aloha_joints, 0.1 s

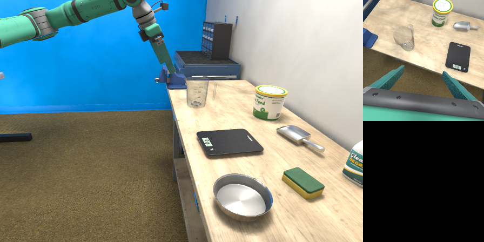R joints -85 93 73 104 -82 -86 149, 608 369 260, 41 14 -90, 21 -98 -5, 128. Camera 532 -536 454, 14 89 -44, 99 -14 3
[-1.481, 1.626, 1.269, 1.824, -1.424, -1.497, 2.601, 1.00]

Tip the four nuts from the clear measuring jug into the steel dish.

[-1.490, 1.578, 1.303, 1.773, -1.305, -1.406, 2.586, 1.00]
